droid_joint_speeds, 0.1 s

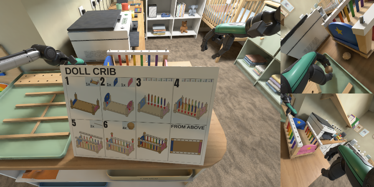R joints 104 45 -88 75 111 -43 -24, 688 -149 198, 20 21 -96, 67 69 29, 34, tips 15 22 124, 24 71 125, 6 71 125, -10 40 66, -21 39 60. L joints 93 66 -93 75 89 -42 0, 636 428 44, 1 1 -100, -99 15 -1, 22, tips 15 -30 124, 24 -66 125, 6 -66 125, -10 -41 57, -22 -41 52. Torso joints 188. Base. Head 11 34. Camera 171 18 455, 68 16 -71, 19 -98 -4

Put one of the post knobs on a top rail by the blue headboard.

[0.00, -0.01, 0.00, -0.01, 0.00, 0.00, -0.01, 0.65, 0.000, 0.000, 0.000, 0.000, 0.000, 0.000, 0.000, 0.000, 0.000, 0.000, 0.000, 0.000, 0.000, 0.000, 0.000, 0.41, -0.18, 0.03, -0.01, -0.22, -0.45, 0.44, 0.93, 0.000, 0.000, 0.000, 0.000, 0.000, 0.000, 0.000, 0.000, 0.000, 0.000, 0.000, 0.000, 0.000, 0.000, 0.000, -0.001, 0.000, 0.000, 0.00, 0.00, 0.00]
